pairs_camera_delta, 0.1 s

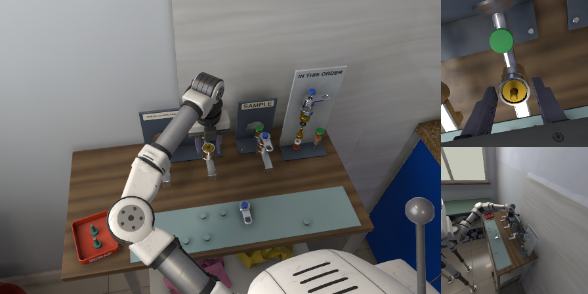R -35 1 1067, -2 64 77, 98 -13 13, 46. Base. Camera 924, 3 -64 -76

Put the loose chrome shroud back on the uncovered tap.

position x=+0 y=+0 z=+0 grip=+2
